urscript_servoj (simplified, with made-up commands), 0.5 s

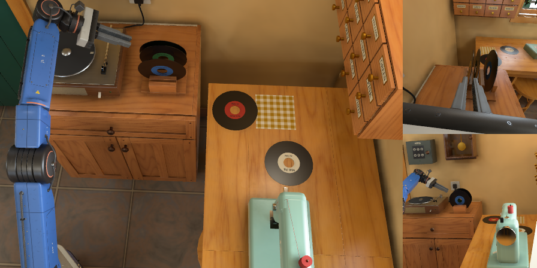R joints -46 43 37 -60 94 -93, 1077 420 967, 64 -59 -50, -71 -70 -9, 13. Camera 631 -438 2131, 30 32 -90, 73 -68 1
servoj([-0.8058, 0.7582, 0.6426, -1.0555, 1.6332, -1.6191])
rq_move(229)

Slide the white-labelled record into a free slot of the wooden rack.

servoj([-0.7649, 0.6887, 0.6924, -1.0441, 1.6224, -1.5311])
rq_move(183)
